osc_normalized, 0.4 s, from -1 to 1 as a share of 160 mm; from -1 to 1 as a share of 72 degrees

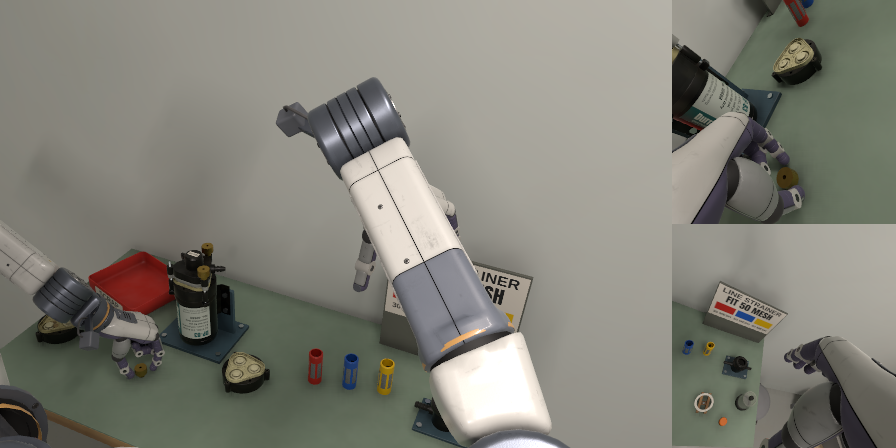R 514 -216 473, 0 0 -100, 100 0 0, 96, tips 15 -12 123, 21 106 124, 4 106 125, -13 107 122, -28 104 102. L 437 261 23, 0 0 -100, -95 33 0, 15, tips 17 -26 124, 15 -69 126, 6 -44 68, -10 -42 61, -22 -39 56. Camera 13 -544 875, 66 55 -52, 67 -74 6

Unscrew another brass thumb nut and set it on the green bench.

[0.000, 0.000, 0.000, 0.000, 0.000, 0.000, -1.00, 0.000, 0.000, 0.000, 0.000, 0.000, 0.000, 0.000, 0.000, 0.000, 0.000, 0.000, 0.000, 0.000, 0.000, 0.000, 0.003, -0.003, 0.251, 0.000, 0.000, -0.010, 0.67, -0.008, 0.003, 0.000, 0.000, 0.000, 0.000, 0.003, 0.002, 0.018, -0.004, 0.000, 0.016, 0.002, 0.001, 0.016]
